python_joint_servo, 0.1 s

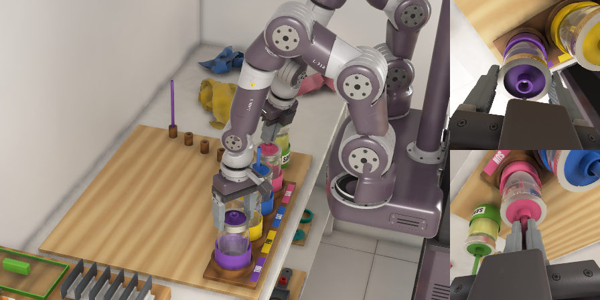R joints -22 -7 53 114 -49 17 -78, 337 -130 195, 22 -14 -96, 55 84 0, 9. L joints 1 11 38 117 1 13 -41, 336 192 162, 1 0 -100, -63 -77 0, 72. Torso joints 746. Base. Camera -24 1515 1211, 24 -81 -53, -96 -29 2
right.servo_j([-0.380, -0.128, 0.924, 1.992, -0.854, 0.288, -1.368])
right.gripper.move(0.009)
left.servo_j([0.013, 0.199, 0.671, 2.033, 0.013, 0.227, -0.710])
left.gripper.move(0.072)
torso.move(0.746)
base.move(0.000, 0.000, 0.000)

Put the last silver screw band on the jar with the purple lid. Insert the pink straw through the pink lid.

right.servo_j([-0.379, -0.142, 0.949, 1.982, -0.874, 0.284, -1.349])
right.gripper.move(0.034)
left.servo_j([0.012, 0.204, 0.673, 2.030, 0.014, 0.223, -0.711])
left.gripper.move(0.086)
